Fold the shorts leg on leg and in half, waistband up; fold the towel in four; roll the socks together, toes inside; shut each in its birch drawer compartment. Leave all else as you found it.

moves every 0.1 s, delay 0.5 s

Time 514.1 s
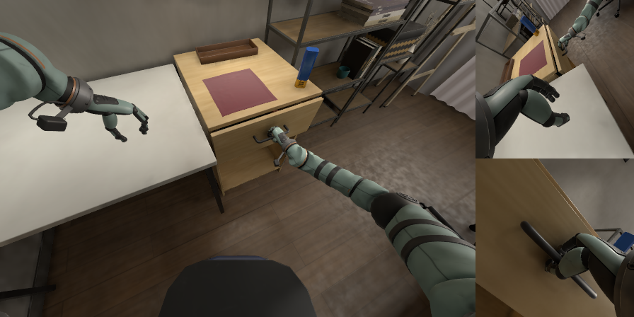C557 R538638373470571564470430564000t512531604i517536602m504533601e594593274 L436576318490599490430486430035t513485604i518437605m504437605e374542254 E500542

R494498507
R494497507
R494497507
R494497508
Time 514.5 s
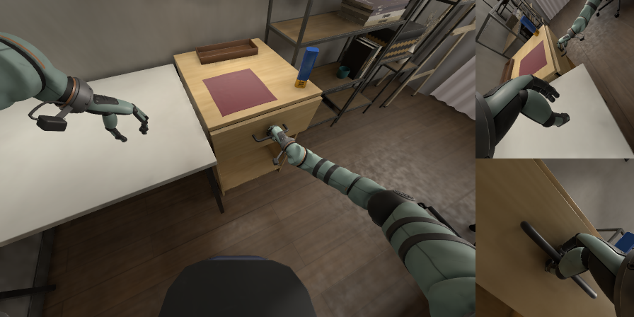C557 R538638375471571564470430564000t512531604i517536602m504533601e592593275 L436576318490599490430486430035t513485604i518437605m504437605e374542254 E500542

R494497508
R494497507
R494498507
R494498507
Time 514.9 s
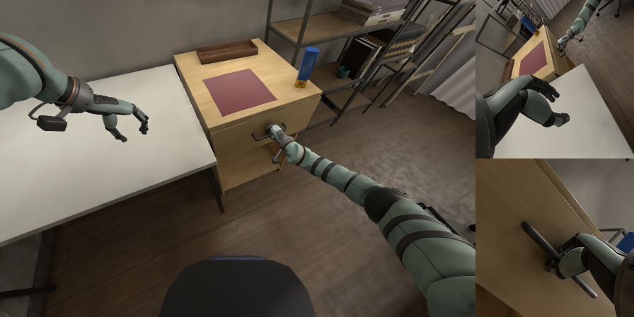C557 R537638376471571564470430565000t512532604i517536602m504532601e591592277 L436576318490599490430486430035t513485604i518437605m504437605e374542254 E500542

R494497508
R494498509
R499499500499500500500
R499498499
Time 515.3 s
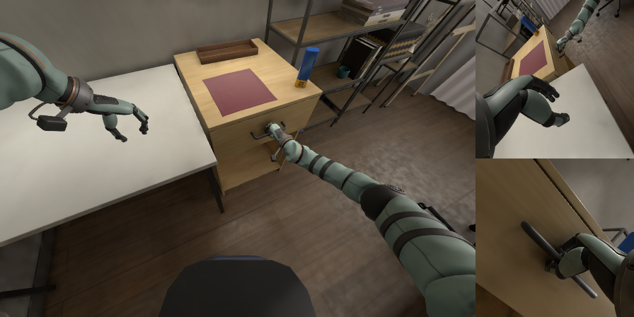C557 R536638378471571564470430564000t512531604i517536602m504532600e589592278 L436576318490599490430486430035t513485604i518437605m504437605e374542254 E500542

hold
Rm500501500
hold
hold
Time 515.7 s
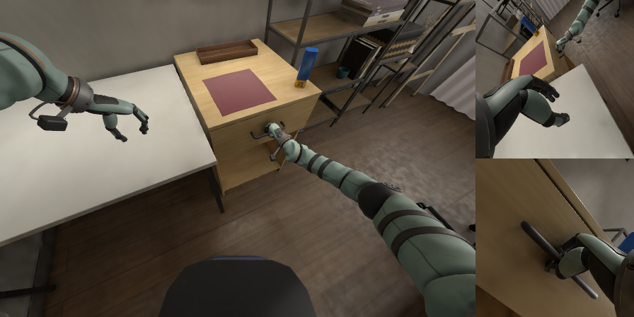C557 R536638379470570565470429564000t512532604i517536602m504531600e588592279 L436576319490599490430486430035t513485604i518437605m504437605e374542255 E500542

R497496500498499499500t503526488i499491495m500502501
R498496498t502511496i500502500m500511504
R500496497t500492501i502517503m500522506
R501496497t500484501i501521503m500526506
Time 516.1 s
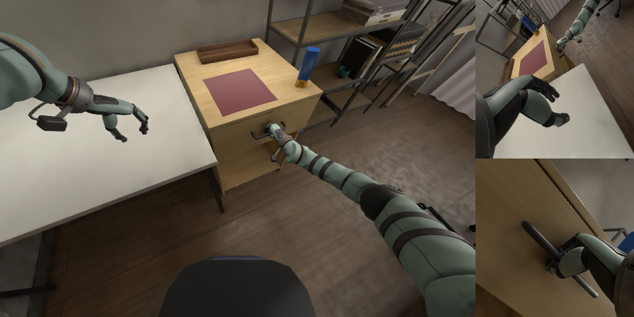C557 R536638378470570564471429564000t513533604i518537602m504532600e589592278 L436576318490599490430486430035t513485604i518437605m504437605e374541254 E500542

R501496496t500481501i501518502m499526505
R500496496t500488500i500519502m499525504
R500496497t500496500i499517502m499523504
R500496497499500500500i499515501m499525504
